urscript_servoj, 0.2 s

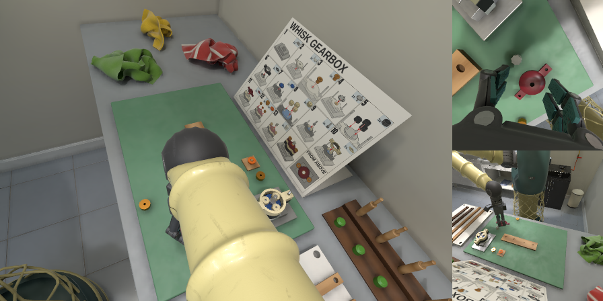R joints 124 50 45 123 99 65 138, 614 -237 879, 1 0 -100, -97 -25 -1, 75. Torso joints 585. Base. Camera 498 -362 1361, 49 35 -80, 70 -71 12
servoj([2.1631, 0.8785, 0.7940, 2.1451, 1.7297, 1.1322, 2.4098])
rq_move(84)
set_torso([0.585])
set_base([0.000, 0.000, 0.0000])

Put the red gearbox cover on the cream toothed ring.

servoj([2.1575, 0.8754, 0.7901, 2.1495, 1.7210, 1.1233, 2.4274])
set_base([0.000, 0.000, -0.0001])
